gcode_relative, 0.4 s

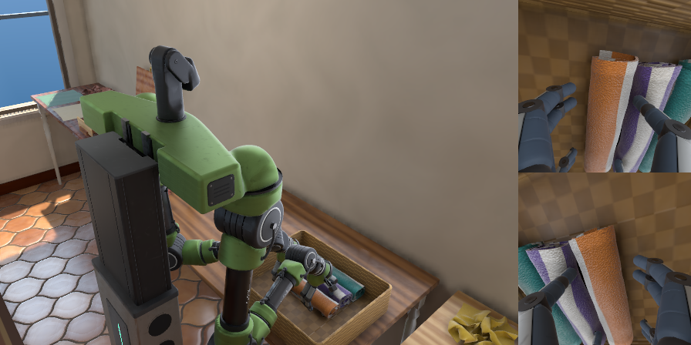R 430 -170 857, 11 -1 -99, -98 14 -11, 81, tips 0 -49 146, 12 48 147, -12 48 147. L 430 -23 856, 11 0 -99, 99 3 11, 81, tips 0 50 145, 12 -48 147, -12 -48 146. Base. Camera -424 -837 1920, 57 66 -48, 76 -65 1

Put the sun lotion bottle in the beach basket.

T1 G91 G1 X1.2 Y-0.4 Z18.7 A0.0 B0.0 C0.0 S80.5
T2 G91 G1 X1.5 Y-0.5 Z18.9 A0.0 B0.0 C0.0 S80.9
